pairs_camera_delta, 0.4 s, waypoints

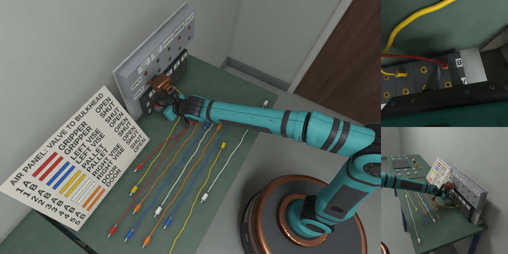R -134 -92 1011, -70 -12 70, -53 74 -42, 23. Camera 897, 2 -49 -87

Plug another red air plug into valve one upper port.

position x=+20 y=+2 z=-30 rotation rx=-1.1 ry=+5.5 rz=+7.9
